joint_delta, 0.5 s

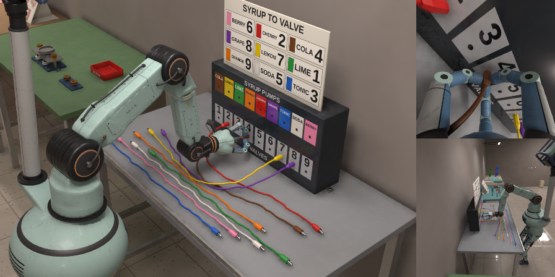R joints -8 53 112 8 -70 58, 657 57 67, 98 -1 -20, 10 -86 49, 11, tips 0 -14 131, 14 9 131, -9 5 131. Torso joints 305. Base. Camera -477 -1204 1101, 52 68 -52, 79 -61 0

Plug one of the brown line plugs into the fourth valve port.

R498481521503500500520t500491502i506503501m488507502 B500500500
